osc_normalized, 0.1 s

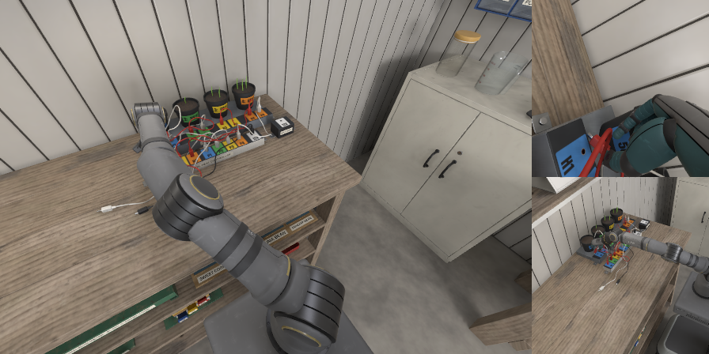R 719 123 83, 31 -23 -92, 90 37 21, 10, tips 13 24 104, 13 55 105, 5 37 61. Base. Head -30 49. Camera 8 120 570, 57 -34 -75, -51 -86 0

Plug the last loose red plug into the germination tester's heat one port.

[0.011, -0.007, -0.006, 0.118, -0.025, -0.045, 0.73, 0.000, 0.000, 0.000, 0.000, 0.000, 0.000, 0.000, 0.000, 0.000, 0.000, 0.000, 0.000, 0.000, 0.000]
